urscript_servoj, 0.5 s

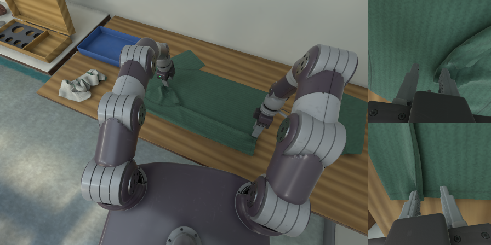R joints 13 50 14 95 0 38 -89, 401 -269 40, -28 7 -96, 93 -25 -29, 37. L joints 0 69 7 55 4 40 -108, 634 183 42, 15 -4 -99, -95 26 -15, 37. Torso joints 729. Base. Head 8 62. Camera 9 8 785, 46 7 -88, 14 -99 0
servoj([0.2333, 0.8704, 0.2388, 1.6524, 0.0054, 0.6685, -1.5484]) # right
rq_move(155) # right
servoj([0.0069, 1.1987, 0.1196, 0.9650, 0.0637, 0.7068, -1.8882]) # left
rq_move(156) # left
set_torso([0.729])
set_base([0.000, 0.000, 0.0000])
set_head([0.1407, 1.0822])

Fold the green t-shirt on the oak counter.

servoj([0.2371, 0.6892, 0.2431, 1.7602, -0.0020, 0.5233, -1.5448]) # right
rq_move(147) # right
servoj([0.0042, 1.0585, 0.1233, 1.0463, 0.0862, 0.7193, -1.8993]) # left
rq_move(140) # left
